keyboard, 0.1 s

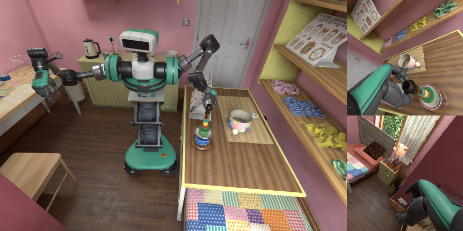R -599 497 718, 17 99 1, 12 -1 -99, 39, tips 15 10 125, 15 83 126, 6 44 74, -10 40 66, -21 39 59. L 230 579 795, 1 100 1, -92 2 -39, 35, tips 15 -22 125, 24 -72 125, 6 -71 125, -10 -41 64, -22 -39 58. Base. Camera 1705, 2 64 77, 100 -3 0

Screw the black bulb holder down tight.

L> x1
